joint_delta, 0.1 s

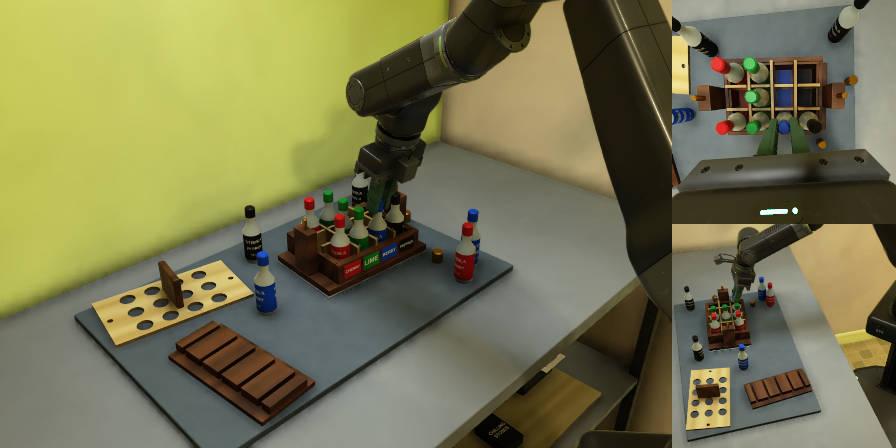R joints 52 48 70 3 46 -11, 414 -536 129, 20 -19 -96, -67 -74 0, 16. Torso joints 507. Base. Camera 396 431 621, 8 -87 -48, -100 -8 -2

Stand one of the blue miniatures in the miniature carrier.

R500501499500501500511 B500500500
